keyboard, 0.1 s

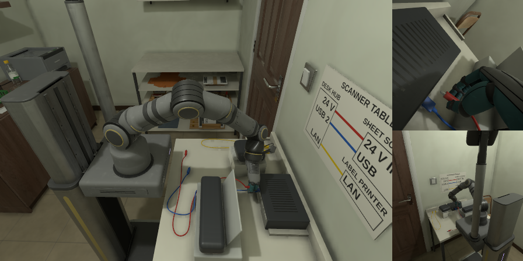R 192 645 507, -8 99 10, -12 9 -99, 6, tips 12 30 104, 19 48 105, 6 49 105. Base. Camera 1494, -1 59 81, 100 2 0

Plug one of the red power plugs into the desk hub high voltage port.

> r1 w5 e2 l3 x6 thumb 1 -1 0 middle 0 -1 -1
